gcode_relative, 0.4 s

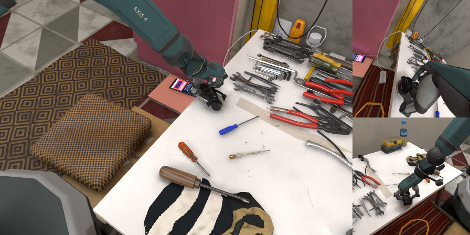R 666 -253 431, 2 4 -100, 89 -46 0, 26, tips 16 18 107, 16 75 108, 6 45 63. Camera 80 -556 1086, 53 37 -76, 58 -82 0

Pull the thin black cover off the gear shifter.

G91 G1 X-1.4 Y-8.4 Z-2.4 A2.5 B-1.5 C-5.3 S11.2
